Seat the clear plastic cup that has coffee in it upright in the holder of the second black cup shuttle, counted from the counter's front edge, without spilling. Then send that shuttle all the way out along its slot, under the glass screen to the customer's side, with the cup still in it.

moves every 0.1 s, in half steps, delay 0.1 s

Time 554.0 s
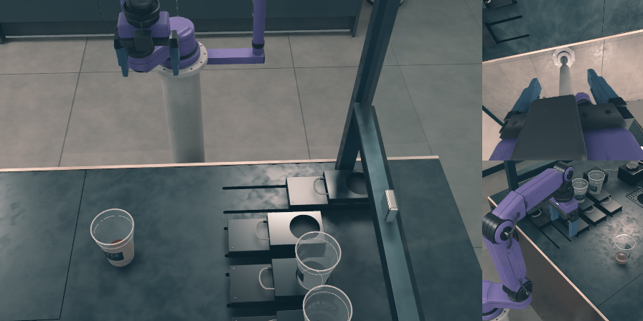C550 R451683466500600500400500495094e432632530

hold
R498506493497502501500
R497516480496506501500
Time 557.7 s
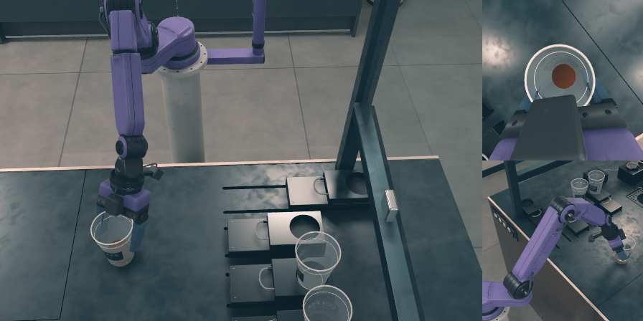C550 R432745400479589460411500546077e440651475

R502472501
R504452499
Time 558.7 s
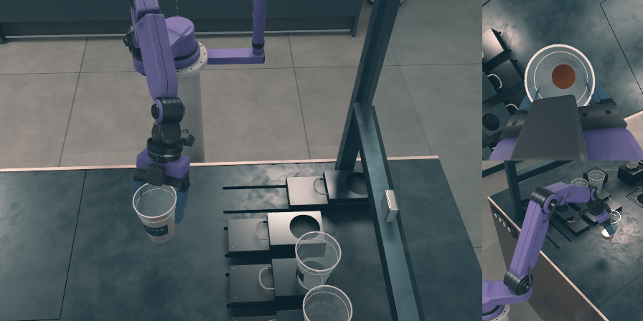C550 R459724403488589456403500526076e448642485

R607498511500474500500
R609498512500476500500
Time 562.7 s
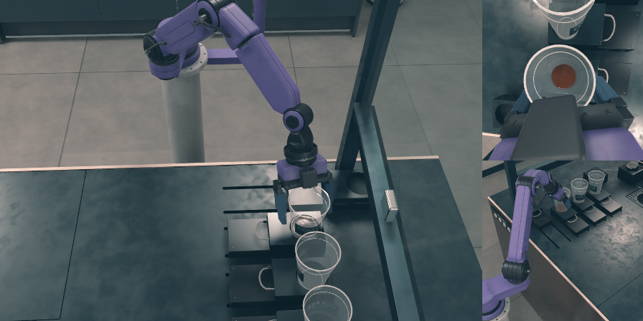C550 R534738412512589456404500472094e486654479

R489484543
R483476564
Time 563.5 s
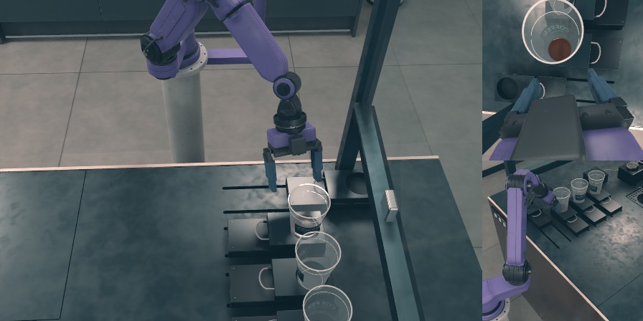C550 R529731428512589456404500472094e479644491

hold
R485504495502500501460
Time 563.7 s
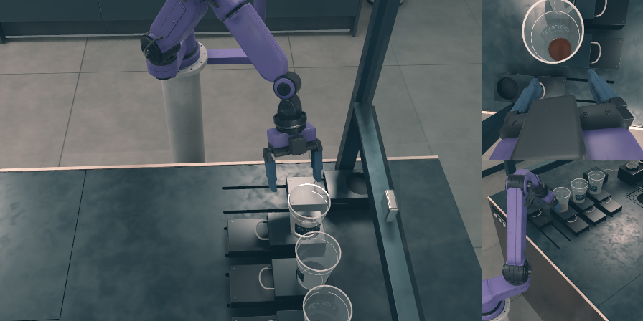C550 R529731428512589456404500472094e479644491

R469508487504500501460
R444512478506500500460
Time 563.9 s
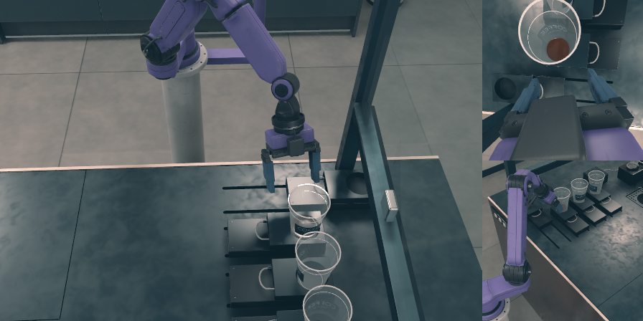C550 R527732428512590457404500472094e479644491

R425516471508500501460
R411518464509500503460
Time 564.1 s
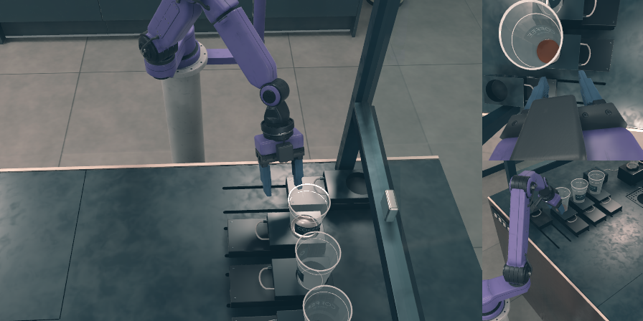C550 R520734425512591460404500472054e476644489

R404520461509500503462
R402522460509500503500e448514473
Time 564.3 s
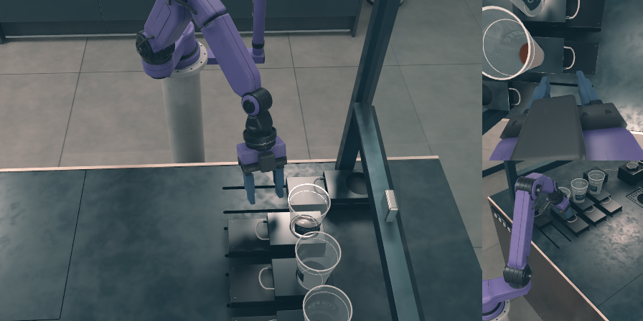C550 R510736421511592463404500472054e471645487

R400522459509500503500
R401522462512500502500
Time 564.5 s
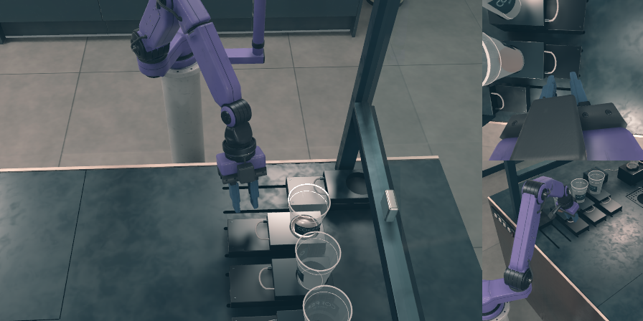C550 R498738416510594466404500472017e466646483

R405526462512500502500
R428542470508500503500
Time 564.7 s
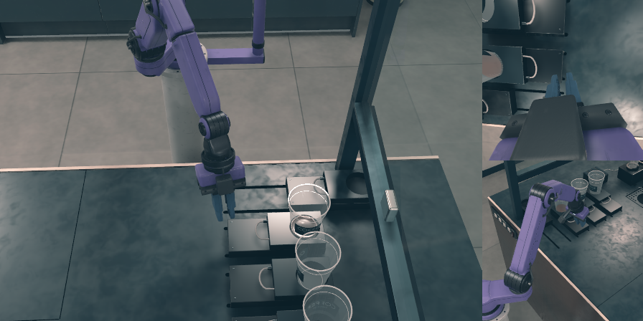C550 R488741412509595471404501473016e460648480

R454558479503500503500
R489560490501500503500
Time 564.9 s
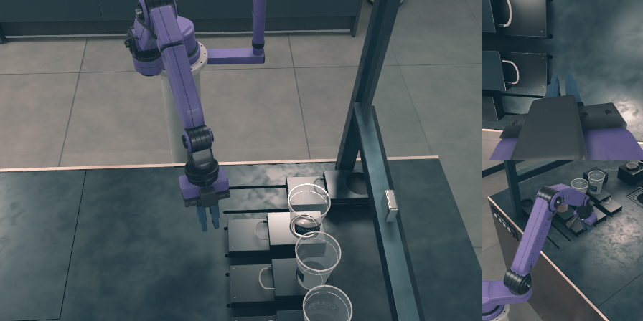C550 R481746409508596473404500472016e457651476

R515550499
R531528503500500500500
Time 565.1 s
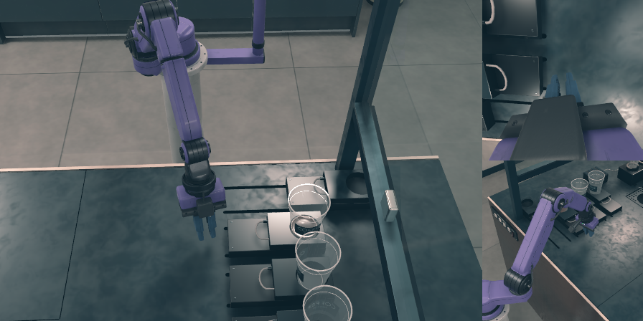C550 R480753408507596474404500472016e457654472

R533510501
R536502500
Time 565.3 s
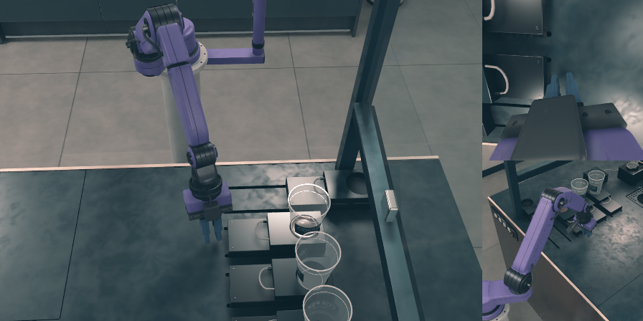C550 R484755408507596474404500472016e460656471

R540500502
R550500503
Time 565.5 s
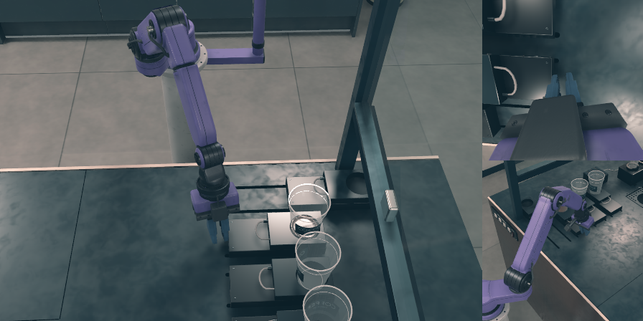C550 R488755408507596474404500473016e462657470

R567500503
R573500503
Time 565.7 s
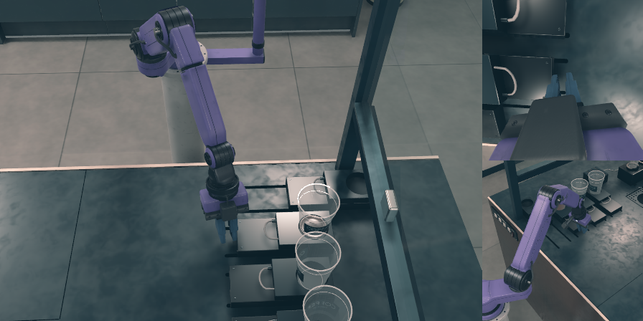C550 R493755408507596474404500473016e465657470

R575500504
R575500504
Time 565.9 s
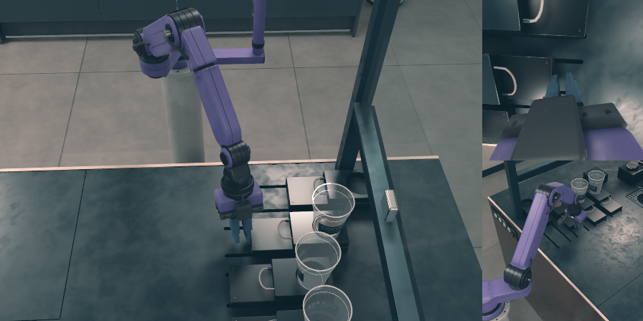C550 R501755409507596474404500473016e470658470

R575500504
R571500502
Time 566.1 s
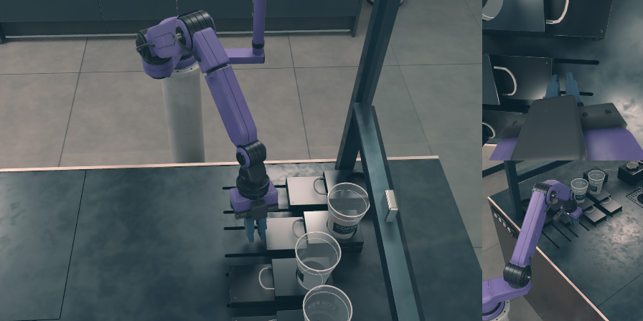C550 R509755409507596474404500473016e475660470

R567500503
R550500503
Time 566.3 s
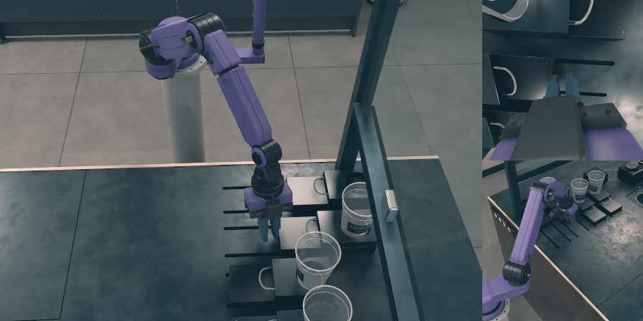C550 R517755409507596474404500473016e480661470

R533500501
R523500502
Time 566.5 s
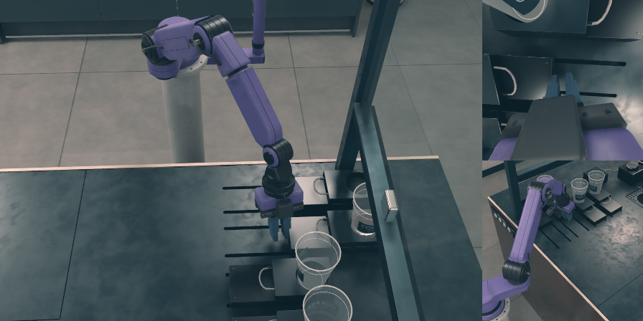C550 R521755410507596474404500473016e484663470

R519500500
R513500500
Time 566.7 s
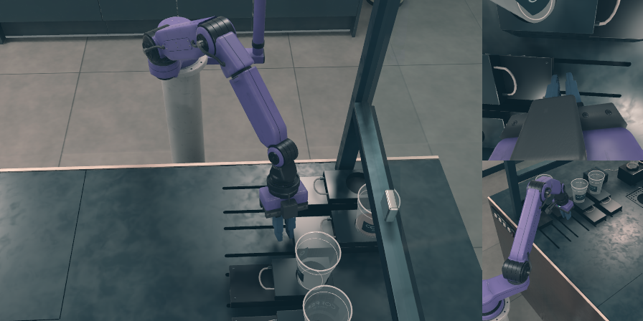C550 R524755410507596474404500473015e486663470

hold
hold
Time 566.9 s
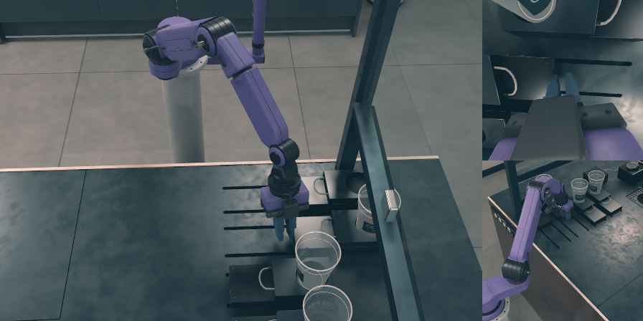C550 R524755410507596474404499473015e486663470

R497488508499498497540e488494509
R486476516499498497540
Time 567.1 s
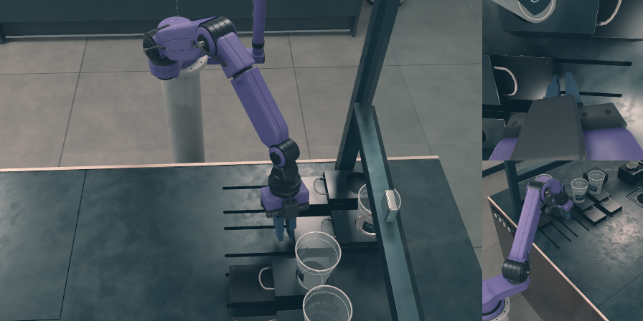C550 R524755410507596474404499473015e486663470

R469458527500498500540
R450448531502500501540
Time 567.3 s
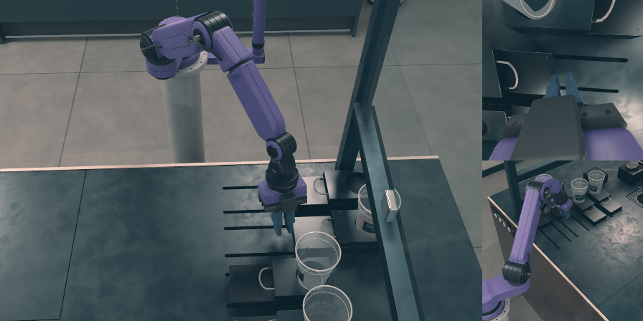C550 R522752412507596474404500472016e484661472

R447442536500500500540
R448444537500500500540
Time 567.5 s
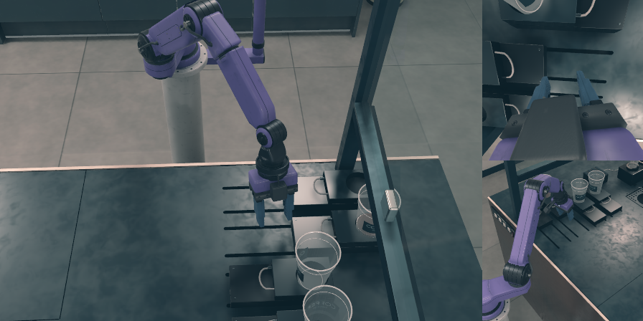C550 R516745416507596474404500472055e479656475

R458456527
R472472520
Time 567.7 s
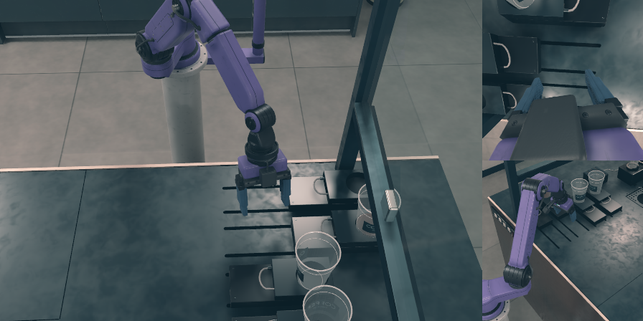C550 R511739420508596473404500472094e474650480

R486486510
hold
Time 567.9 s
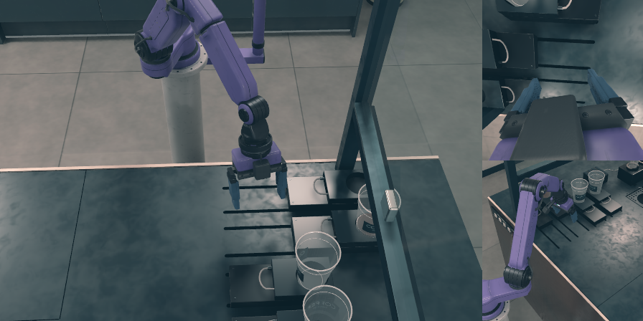C550 R508737422508596473404500472094e470647483

hold
hold
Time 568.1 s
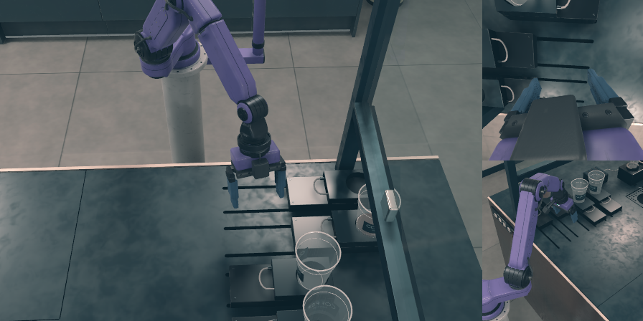C550 R508736422507596474404500472094e470647484

hold
hold
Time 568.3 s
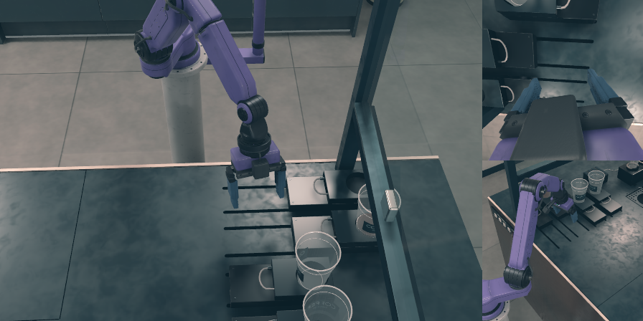C550 R508736422507596474404500472094e470647483

hold
hold
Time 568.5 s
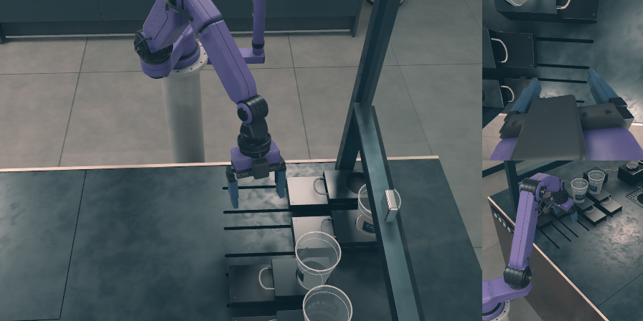C550 R508736422507596474404500472094e470647483

hold
hold
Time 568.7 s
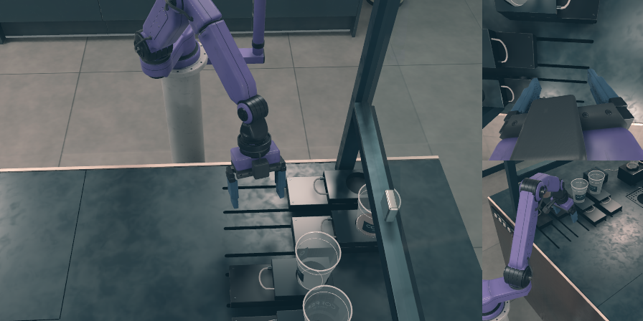C550 R508736422507596474404500472094e470647483

hold
hold
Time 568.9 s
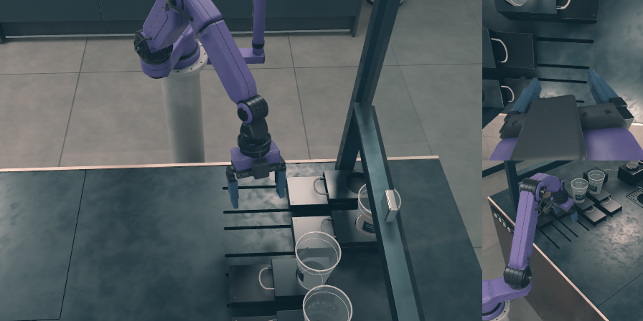C550 R508736422507596474404500472094e470647483

hold
hold
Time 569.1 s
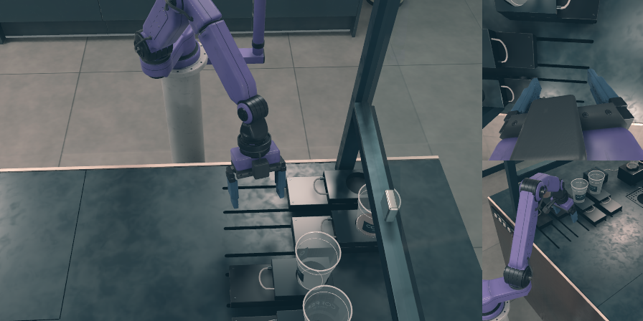C550 R508736422507596474404500472094e470647483

hold
hold
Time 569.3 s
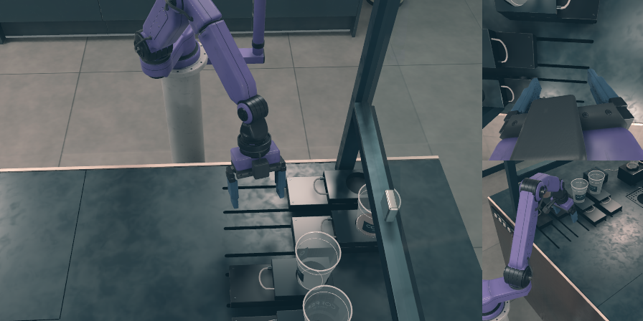C550 R508736422507596474404500472094e470647483

done
